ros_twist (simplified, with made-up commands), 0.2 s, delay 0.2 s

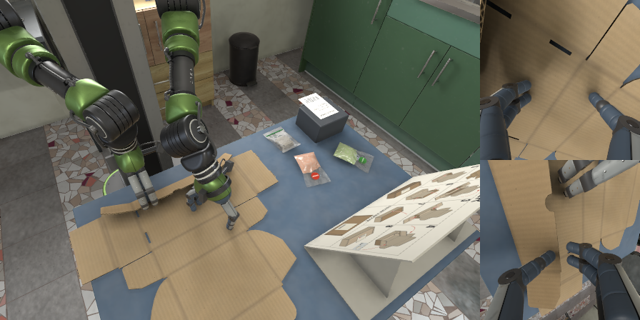R 439 -72 59, 49 -1 -87, 87 0 49, 16, tips 0 -16 144, 12 18 147, -12 18 147. L 536 54 19, 2 -7 -100, 91 43 -1, 88, tips 0 53 145, 12 -51 145, -12 -52 147. Base. Camera 852 -83 640, -53 36 -77, 53 85 3

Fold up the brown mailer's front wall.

right_twist: {linear: {x: -0.073, y: 0.000, z: 0.141}, angular: {x: 0.01, y: -0.01, z: -0.03}}
right_gripper: {position: 0.021}
right_thumb: {thumb_x: 0.000, thumb_y: -0.006, thumb_z: -0.003}
right_index: {index_x: 0.000, index_y: 0.000, index_z: 0.000}
right_middle: {middle_x: 0.000, middle_y: 0.000, middle_z: 0.000}
left_twist: {linear: {x: 0.003, y: 0.000, z: -0.002}, angular: {x: 0.00, y: 0.00, z: 0.00}}
left_gripper: {position: 0.088}
left_thumb: {thumb_x: 0.000, thumb_y: 0.000, thumb_z: 0.000}
left_index: {index_x: 0.000, index_y: 0.000, index_z: 0.000}
left_middle: {middle_x: 0.000, middle_y: 0.000, middle_z: 0.000}
cmd_vel: {linear: {x: 0.002, y: 0.000}, angular: {z: 0.00}}
